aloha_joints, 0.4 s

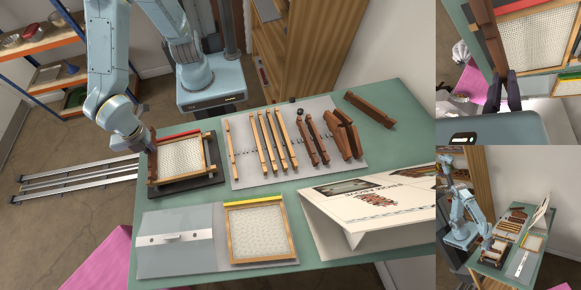R joints 2 23 -18 110 -5 57 -44, 496 -130 154, 0 1 -100, -5 100 1, 11. Torso joints 498. Base. Camera 821 139 650, -51 -11 -86, 11 98 -19
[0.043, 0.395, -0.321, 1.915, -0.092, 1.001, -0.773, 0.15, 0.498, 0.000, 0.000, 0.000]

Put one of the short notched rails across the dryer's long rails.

[0.128, 0.468, -0.306, 1.926, -0.031, 0.899, -0.845, 0.00, 0.498, 0.000, 0.000, 0.000]
